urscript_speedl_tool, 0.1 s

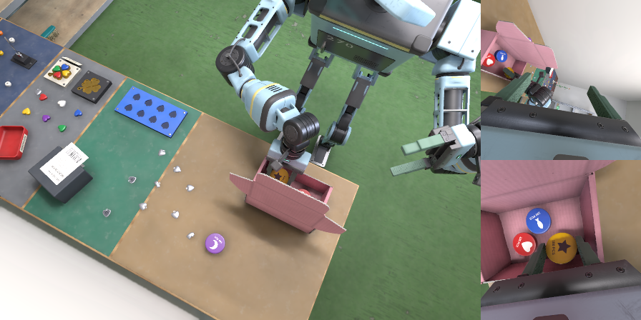R 162 941 347, -13 95 -28, -91 0 41, 57. L 377 644 279, -94 25 -22, -26 -97 0, 110. Base. Camera 1003, 4 92 39, 100 -5 0

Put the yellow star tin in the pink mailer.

speedl(in_tool([-0.003, 0.000, 0.091, 0.03, -0.05, 0.00]), a=5) # right
rq_move(135) # right
speedl(in_tool([0.000, 0.000, 0.000, 0.00, 0.00, 0.00]), a=5) # left
rq_move(0) # left
set_base([0.000, 0.000, 0.00])
